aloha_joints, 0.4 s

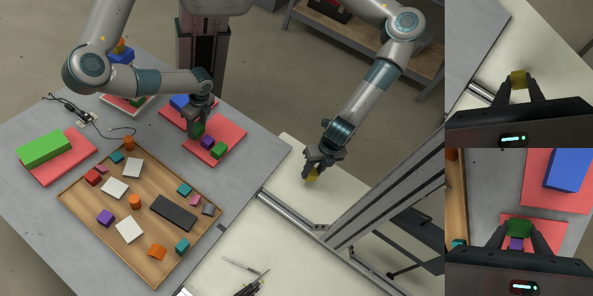R joints 75 27 -120 126 -124 70 -111, 379 -106 63, 0 0 -100, -64 77 0, 57. L joints 86 35 -124 86 -92 53 -130, 632 272 66, 1 0 -100, 5 100 0, 38. Torso joints 817. Base. Camera 1087 -263 1015, -53 21 -82, 21 97 11
[1.503, 0.613, -2.168, 1.500, -1.599, 0.930, -2.274, 0.29, 1.309, 0.474, -2.090, 2.192, -2.165, 1.226, -1.942, 0.44, 0.817, 0.000, 0.000, 0.000]

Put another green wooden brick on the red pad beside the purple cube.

[1.503, 0.613, -2.168, 1.500, -1.600, 0.930, -2.274, 0.00, 1.273, 0.466, -2.105, 2.156, -2.206, 1.214, -1.944, 0.37, 0.817, 0.000, 0.000, 0.000]
